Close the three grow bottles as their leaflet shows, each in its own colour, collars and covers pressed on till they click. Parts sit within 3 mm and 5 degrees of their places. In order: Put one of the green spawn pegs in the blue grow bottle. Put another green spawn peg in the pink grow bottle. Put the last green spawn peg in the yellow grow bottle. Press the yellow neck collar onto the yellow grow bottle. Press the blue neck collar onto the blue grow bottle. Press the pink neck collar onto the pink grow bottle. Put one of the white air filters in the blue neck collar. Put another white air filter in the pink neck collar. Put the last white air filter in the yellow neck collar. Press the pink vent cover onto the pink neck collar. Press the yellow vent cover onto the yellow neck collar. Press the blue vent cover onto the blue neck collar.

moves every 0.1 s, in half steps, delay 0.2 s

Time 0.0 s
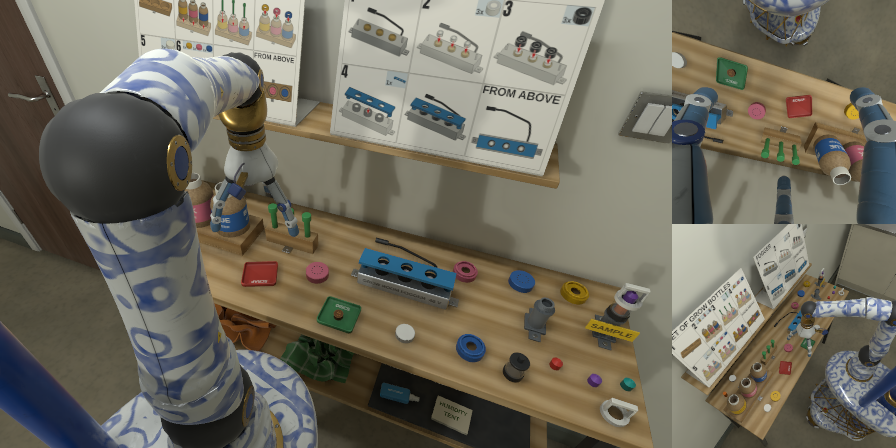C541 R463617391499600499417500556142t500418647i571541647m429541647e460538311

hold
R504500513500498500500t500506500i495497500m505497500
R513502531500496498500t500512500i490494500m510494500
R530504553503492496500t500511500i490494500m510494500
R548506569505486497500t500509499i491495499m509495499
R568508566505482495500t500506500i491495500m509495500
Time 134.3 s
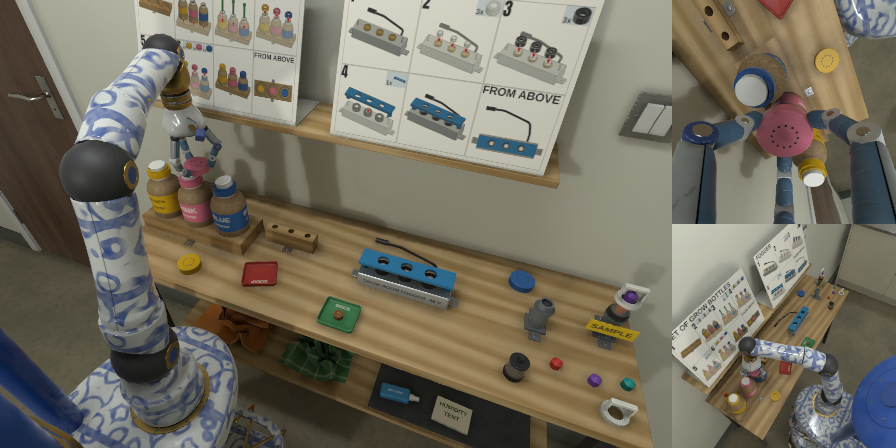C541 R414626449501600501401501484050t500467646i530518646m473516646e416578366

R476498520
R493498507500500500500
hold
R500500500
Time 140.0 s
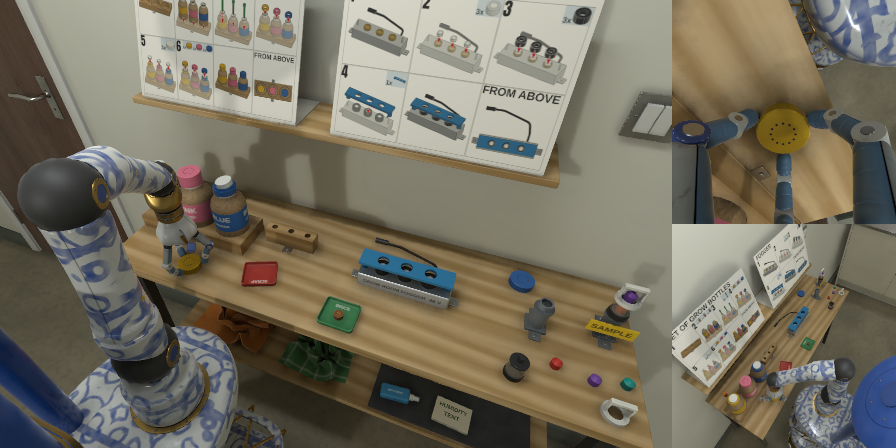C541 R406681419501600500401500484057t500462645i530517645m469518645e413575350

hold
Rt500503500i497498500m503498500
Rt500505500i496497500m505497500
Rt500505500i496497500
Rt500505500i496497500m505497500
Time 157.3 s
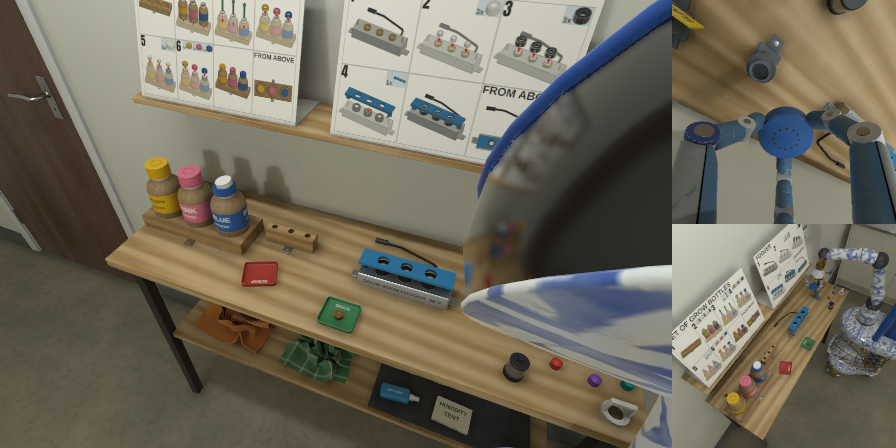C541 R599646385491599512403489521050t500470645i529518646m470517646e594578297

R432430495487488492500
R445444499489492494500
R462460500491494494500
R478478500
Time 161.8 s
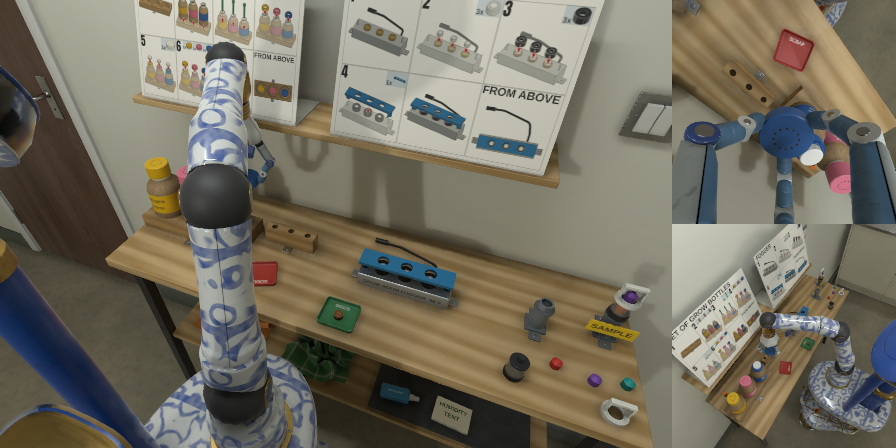C541 R448625433500600500401500511050t500470645i529518646m470518646e459579354

hold
hold
R480498511500492500500
R458498523500482500500
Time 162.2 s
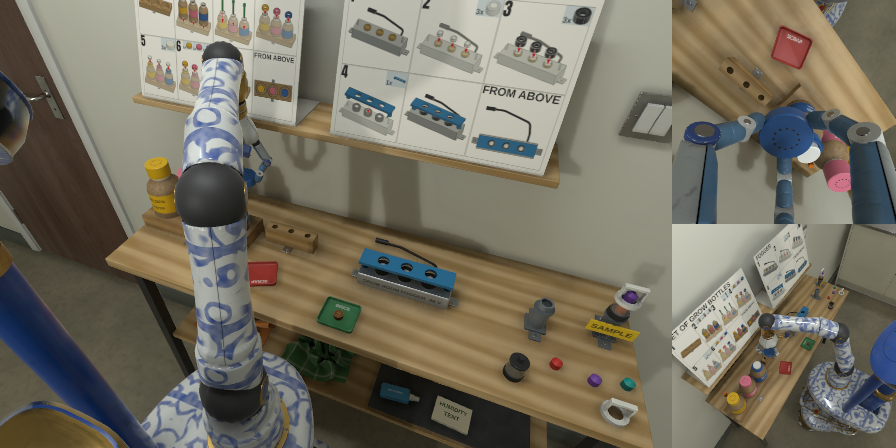C541 R447625434500600500401500511050t500470645i529518646m470518646e458579354

R435500540500474498500
R423500548502470500500
R432500546500472500500
R451500537500480500500
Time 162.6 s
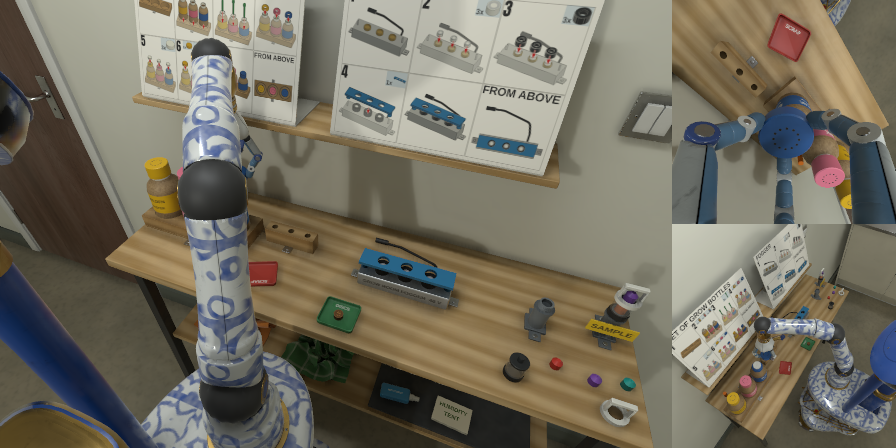C541 R439625438500600500400500500050t500470645i529518646m470518646e457582361

R476500520500490502500
hold
R500500500
R500500500502500500500
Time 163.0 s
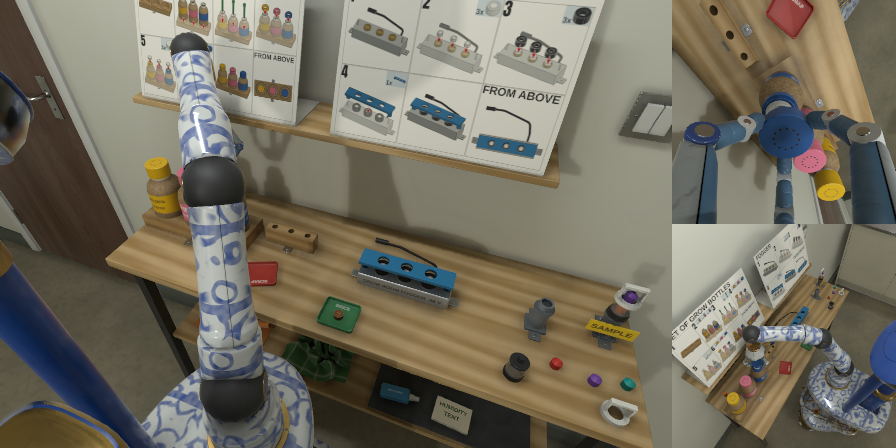C541 R429625446500600499401500485050t500470645i529518646m470518646e453588372

hold
Rt500527488i462480478m538481478
R502502500
R505516505
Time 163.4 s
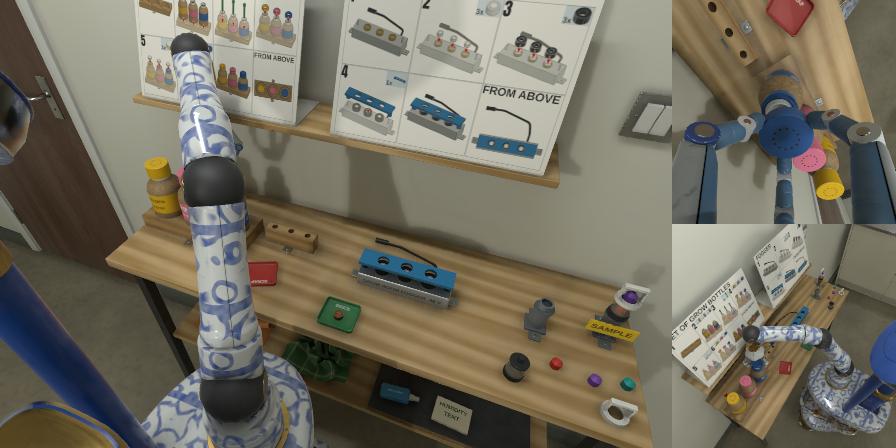C541 R429625446500600500401500484050t500470645i529518646m470518646e453587372

R509534510
R507542509
R505540505
R504534503
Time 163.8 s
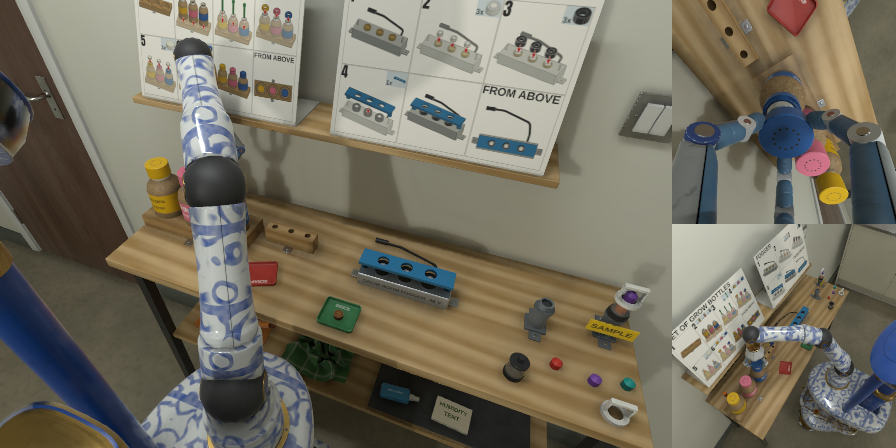C541 R430629447500600500401500484050t500470645i529518646m470518646e454587372

R502530500
R500526500
R500524500
R500524500
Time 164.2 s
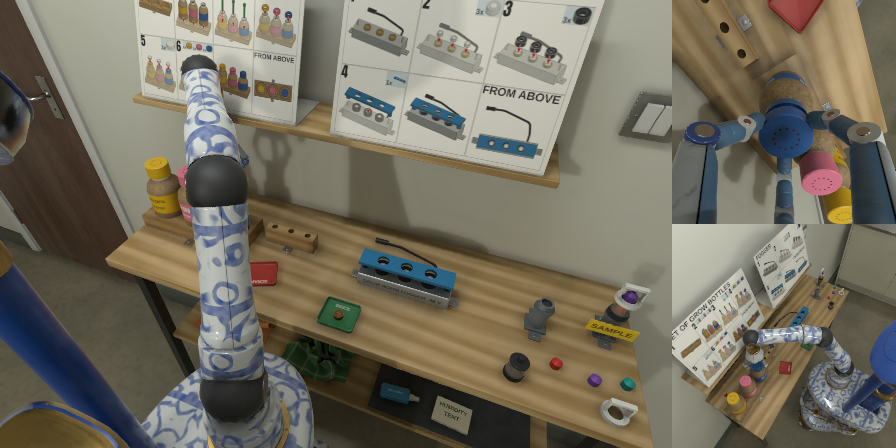C541 R430637448500600500401500485050t500470645i529518646m470518646e455587371

R500528500
R500528502t500528486i464478479m536478479
R500524502
R500514502
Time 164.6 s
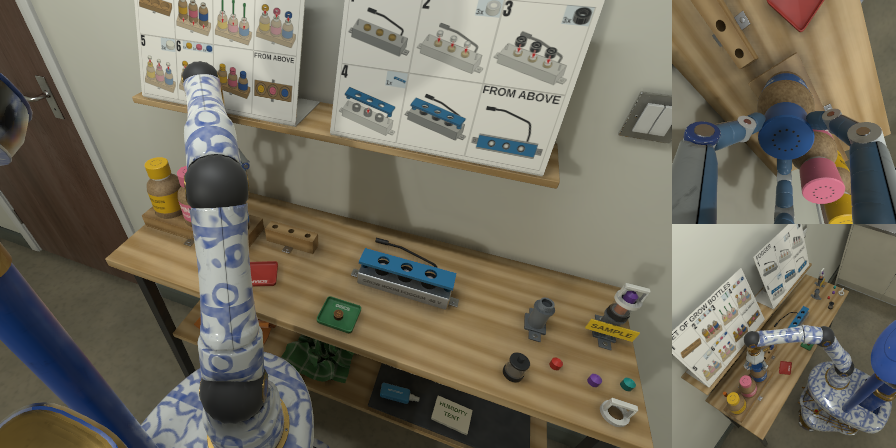C541 R430639447499600501401500485050t500470645i529518645m470518645e455586370

R500506502
R502506502
R502506502
hold
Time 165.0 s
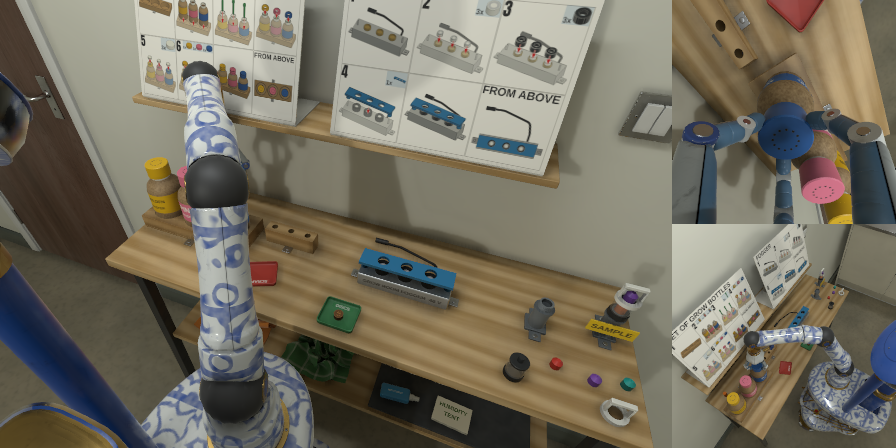C541 R430639447499600500401499484050t500470645i529517645m470517645e455586370

hold
R500504502t500515495i480488493m520489493
R500502502t500499500i499500500m501500500
Ri501500500m499500500
R502502500t500499500i501500500m499500500
Rt500499500i501500500m499500500
R500496500t500498500i501501500m498501500
R500480500t500489500i507504500m492504500
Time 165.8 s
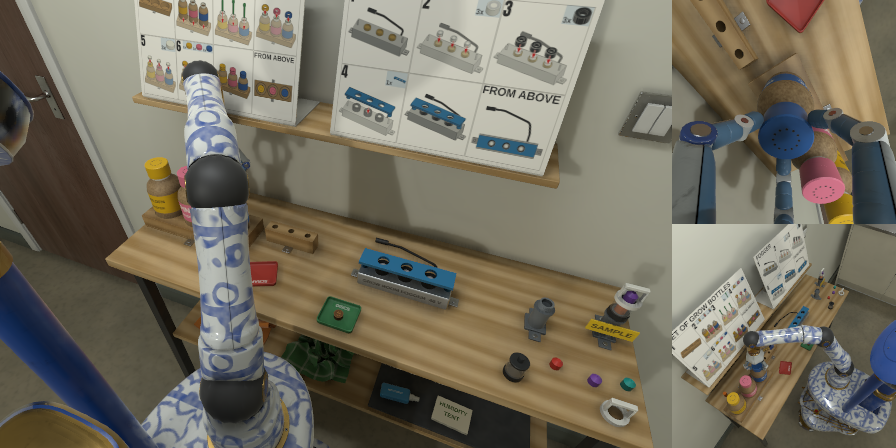C541 R430639448500600500401500484055t500467645i532519646m468518646e455586370

R499464496t500484501i514508500m487508500
R493452479t500484501i513507501m488507501
R484446461502500498500t500490501
R474444437
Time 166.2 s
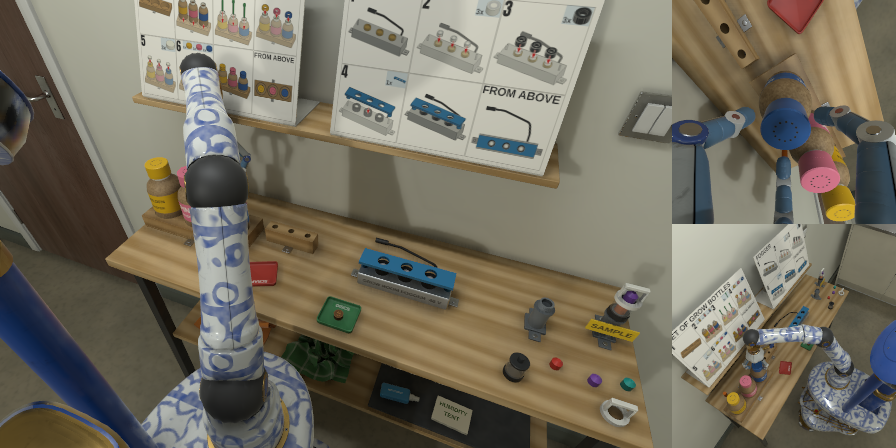C541 R430634447500600500401500485077t500455646i540524646m459523646e454586370

R469446418t500498500
R465448405498500500500
R464454407
R470464424496500501500
